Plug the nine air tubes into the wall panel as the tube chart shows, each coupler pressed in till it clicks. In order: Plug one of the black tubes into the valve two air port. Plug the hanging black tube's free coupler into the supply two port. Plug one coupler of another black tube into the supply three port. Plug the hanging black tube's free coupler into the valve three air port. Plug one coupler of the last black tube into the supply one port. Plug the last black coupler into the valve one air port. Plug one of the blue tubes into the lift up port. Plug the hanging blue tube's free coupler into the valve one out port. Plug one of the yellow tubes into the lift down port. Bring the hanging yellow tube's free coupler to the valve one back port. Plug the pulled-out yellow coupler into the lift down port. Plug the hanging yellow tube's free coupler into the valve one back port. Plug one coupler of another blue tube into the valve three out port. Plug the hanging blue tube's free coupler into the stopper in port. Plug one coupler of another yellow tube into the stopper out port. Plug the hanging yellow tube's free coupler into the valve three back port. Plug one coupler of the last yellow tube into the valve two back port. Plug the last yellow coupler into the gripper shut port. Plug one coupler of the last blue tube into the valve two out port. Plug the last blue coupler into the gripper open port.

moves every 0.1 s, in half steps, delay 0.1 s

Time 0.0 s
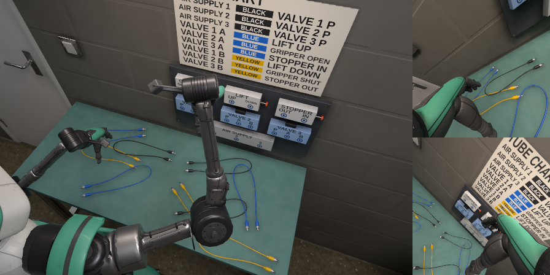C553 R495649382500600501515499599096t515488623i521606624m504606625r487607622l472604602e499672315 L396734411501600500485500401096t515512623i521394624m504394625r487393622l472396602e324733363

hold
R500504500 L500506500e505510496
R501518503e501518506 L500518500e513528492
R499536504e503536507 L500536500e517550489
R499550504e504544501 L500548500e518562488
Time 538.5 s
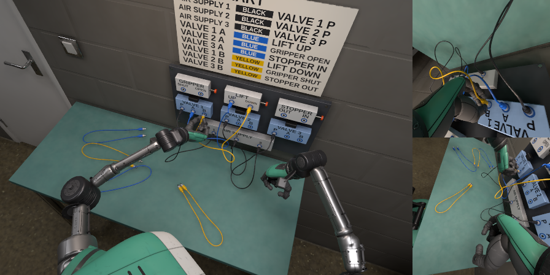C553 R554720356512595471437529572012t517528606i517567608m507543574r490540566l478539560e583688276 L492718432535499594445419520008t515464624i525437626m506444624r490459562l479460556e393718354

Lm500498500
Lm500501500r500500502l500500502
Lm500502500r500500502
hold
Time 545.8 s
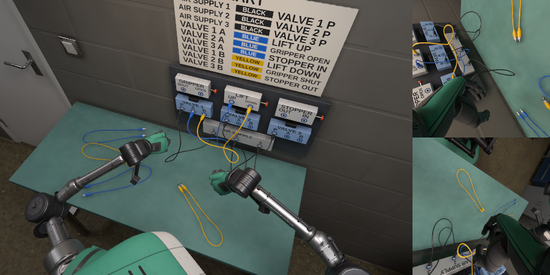C553 R515712370520552583426564478012t517528606i517567608m507543574r490540566l479539560e579686282 L445726413468558575406474480029t515475624i523432625m507431625r490460566l479461559e368720341

R463496509533478493500 L457506496482472481500
R465498510530478494500 L457508496482474481500
R466498511530480494500 L458506499482474481500
R466498511532478495500 L458506499482472484500
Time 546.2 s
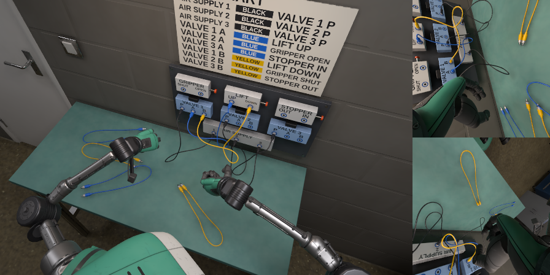C553 R508711373509532594433572482012t517528606i517567608m507543574r490540566l479539560e580688281 L437728412464571561408482466029t515475624i523432625m507431625r490460566l479461559e364718338

R466496511532478495500 L456506498483472482500
R466496511532478495500 L456506495484472480500
R466496511530480494500 L449508493488470482500
R472498510525482495500 L446508496492468483500
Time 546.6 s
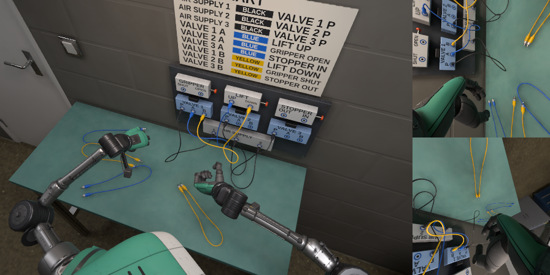C553 R499709376494507600439579491012t517528606i517567608m507543574r490540566l479539560e581692282 L427730411464584541416490447029t515475624i523432625m507431625r490460566l479461559e360716334

R483498503517490497500 L444510494497466483500
L444510494498466484500
L443510492498466484500
R500500500 L442510493497466483500
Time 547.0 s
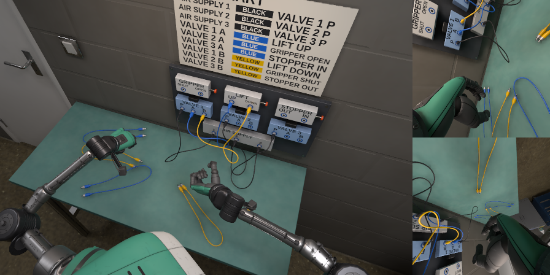C553 R496708377488497599442581495012t517528606i517567608m507543574r490540566l479539560e581694282 L415733409466589530431497428029t515475624i523432625m507431625r490460566l479461559e354713326

L442510493497466483500
L442510493497466483500
L442510493495468485500
L442510493495468485500
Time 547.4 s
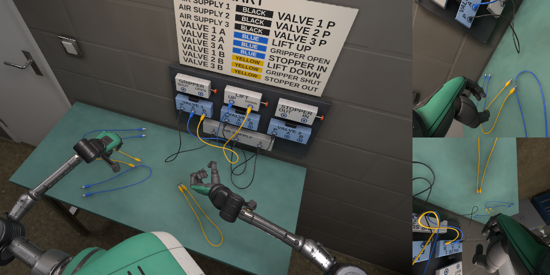C553 R496709377488497599442581495012t517528606i517567608m507543574r490540566l479539560e581694283 L403736408471594519451503413029t515475624i523432625m507431625r490460566l479461559e348707317

L442512493497466483500
L441512492498466484500
L441510492498466484500
L441510492497466483500e493488471
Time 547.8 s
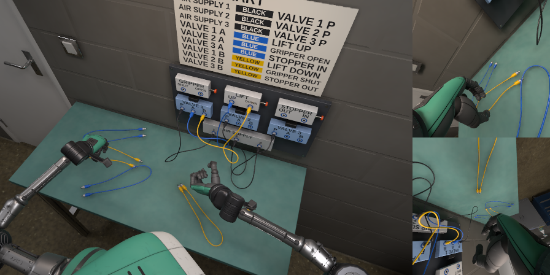C553 R496708377488497599442581495012t517528606i517567608m507543574r490540566l479539560e581694283 L391738406479597510474505404029t515475624i523432625m507431625r490460566l479461559e345701309

L442510493497466483500e495490475
L442510493497466483500
L441512492495466485500
L442510491497468486500
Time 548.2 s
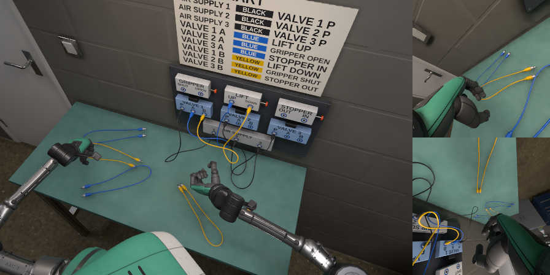C553 R496709377488497599442581495012t517528606i517567608m507543574r490540566l479539560e581694283 L378741404490599503500503400029t515475624i523432625m507431625r490460566l479461559e344697303

L446510491497470486500
L454508494499474487500
L473506497500484493500
L491502499499494497500
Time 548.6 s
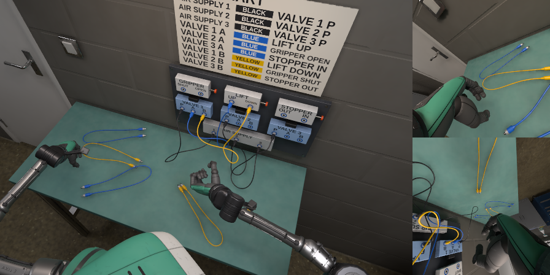C553 R496708377488497599442581495012t517528606i517567608m507543574r490540566l479539560e581694283 L368743403499600501521501402029t515475624i523432625m507431625r490460566l479461559e343695299

hold
hold
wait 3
L504498501499502502500
L513494506501504503500
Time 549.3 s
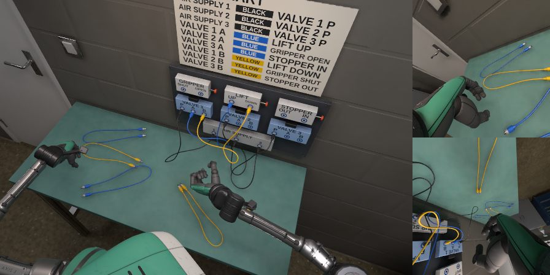C553 R496708377488497599442581495012t517528606i517567608m507543574r490540566l479539560e581694283 L368743403500600500522500402029t515475624i523432625m507431625r490460566l479461559e343694298

L521492511499506504500e502504516
L529492514499508504500e505500522
L538490515501510506500e505500522
L546490518501514506500e506506530
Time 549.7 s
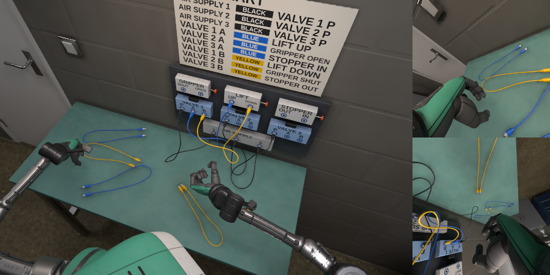C553 R496708377488497599442581495012t517528606i517567608m507543574r490540566l479539560e581694283 L372742405497600500518501402029t515475624i523432625m507431625r490460566l479461559e344695302

L550488518501514506500e509510537
L555490519501514506500e509512534
L556494517502514504500e509520534
L555494514502514501500e510524535
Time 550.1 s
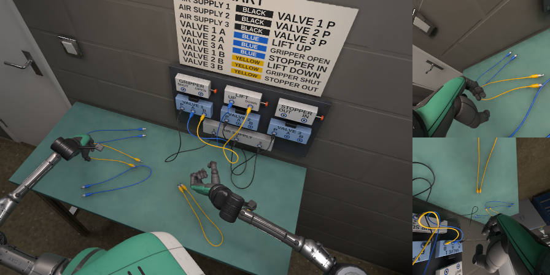C553 R496709377488497599442581495012t517528606i517567608m507543574r490540566l479539560e581694283 L382740409493600501508502400029t515475624i523432625m507431625r490460566l479461559e346697309

L550496511502512501500e507532529
L542500508501510498500e509538527
L531498508502508497500
L517502504501504496500e504544512
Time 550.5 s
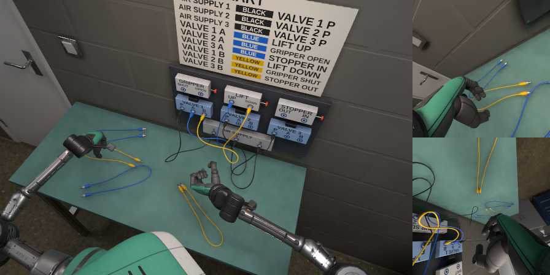C553 R496709377488497599442581495012t517528606i517567608m507543574r490540566l479539560e581694283 L392739411492600503499503400029t515475624i523432625m507431625r490460566l479461559e348704316

L504502501500500493500e505546508
L491506496500496493500e503550499
L474506492499492494500e499548490
L460510488498490496500e498544484
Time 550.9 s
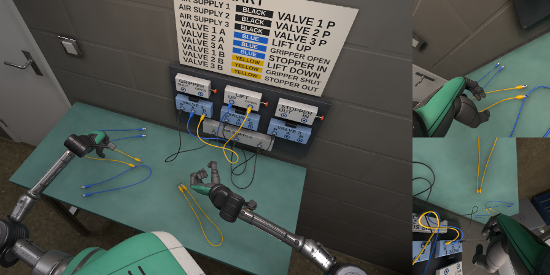C553 R496708377488497599442581495012t517528606i517567608m507543574r490540566l479539560e581694283 L394740412497600504498503400029t515475624i523432625m507431625r490460566l479461559e348714317

L451508487498488496500e497540479
L445508486499486497500e494532472
L441510481498484499500e494526472
L442508479498484499500e494522470
